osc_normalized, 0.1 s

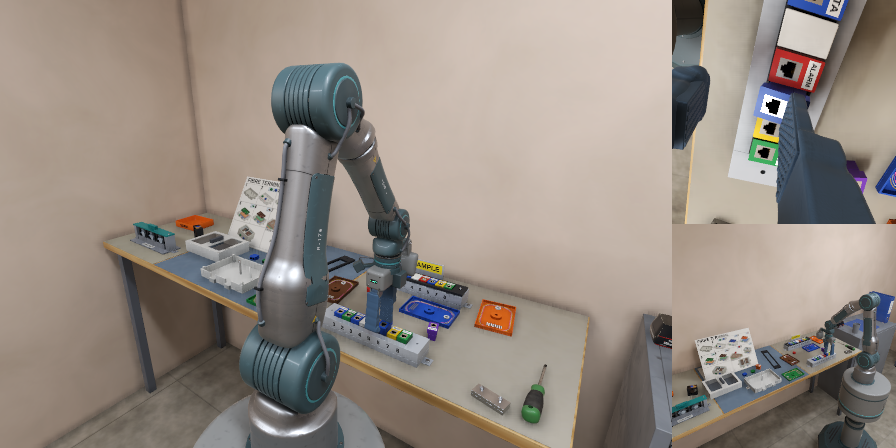R 382 -78 81, 0 0 -100, 96 -29 0, 52. Base. Camera -409 -242 597, 89 33 -32, 35 -94 0

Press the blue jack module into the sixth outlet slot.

[-0.001, 0.001, -0.035, 0.000, 0.000, 0.000, -0.14, 0.000, 0.000, 0.000]
